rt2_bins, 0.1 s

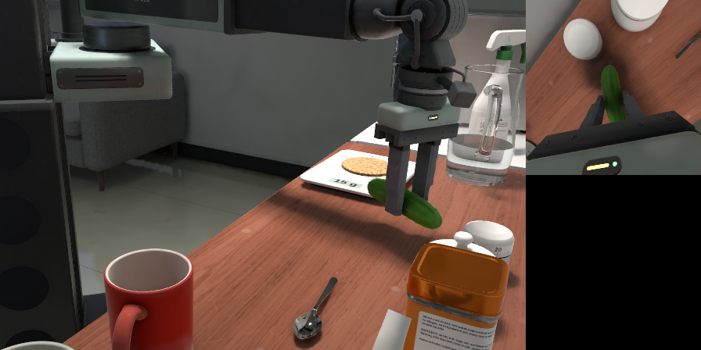R 414 -614 857, -1 0 -100, -97 -23 0, 38. Camera 11 -1204 1141, 28 90 -34, 96 -29 3

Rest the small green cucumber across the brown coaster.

0 128 128 127 128 128 128 172
